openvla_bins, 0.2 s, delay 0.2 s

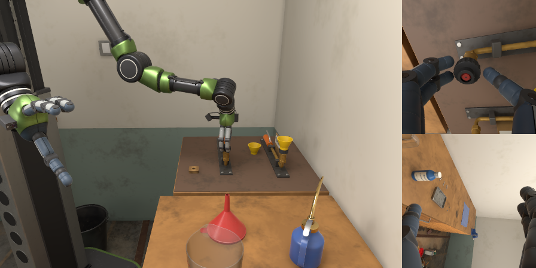R -236 19 492, 77 44 -47, 18 -84 -50, 126, tips 0 -75 146, 12 74 147, -12 74 147. L 100 48 1134, 0 96 29, 27 -28 92, 39, tips 0 28 145, 12 -28 147, -12 -28 147. Base. Camera 582, -1 -93 -38

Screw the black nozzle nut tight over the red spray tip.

128 128 128 128 128 128 255 128 128 128 128 128 128 128 128 128 127 128 128 127 50 96 78 128 128 128 128 128 128 128 128 128 128 128 128
